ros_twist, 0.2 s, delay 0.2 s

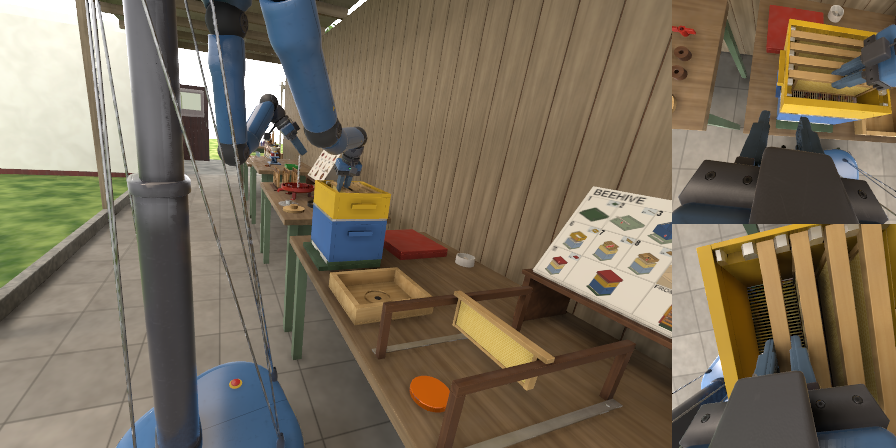R 532 235 1004, 7 40 -91, 98 -18 0, 19. L 421 402 1129, 61 -17 -77, -26 -96 0, 36. Base. Camera -135 -834 1227, 50 82 -29, 86 -50 9

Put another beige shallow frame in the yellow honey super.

right_twist: {linear: {x: 0.000, y: 0.000, z: 0.000}, angular: {x: 0.00, y: 0.00, z: 0.00}}
right_gripper: {position: 0.034}
left_twist: {linear: {x: 0.000, y: 0.000, z: 0.000}, angular: {x: 0.00, y: 0.00, z: 0.00}}
left_gripper: {position: 0.036}
cmd_vel: {linear: {x: 0.000, y: 0.000}, angular: {z: 0.00}}
